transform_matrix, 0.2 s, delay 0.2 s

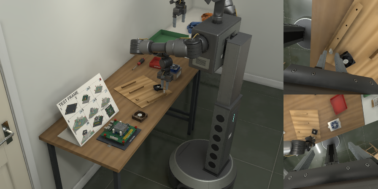R 376 -91 489, 0 0 -100, 0 -100 0, 110. L 332 129 70, 0 0 -100, 100 10 0, 26. Base. Camera -740 1876 1400, 49 -67 -56, -80 -59 1
right matrix: 1.000 -0.001 -0.001 0.376 -0.001 -1.000 0.000 -0.091 -0.001 0.000 -1.000 0.489; gripper: 0.110
left matrix: -0.098 0.995 0.002 0.332 0.995 0.098 0.004 0.129 0.004 0.002 -1.000 0.070; gripper: 0.026
base: 0.000 0.000 0.000

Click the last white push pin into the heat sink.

right matrix: 1.000 -0.001 -0.001 0.376 -0.001 -1.000 -0.001 -0.090 -0.001 0.001 -1.000 0.489
left matrix: -0.090 0.996 -0.005 0.333 0.996 0.090 -0.001 0.130 0.000 -0.005 -1.000 0.049
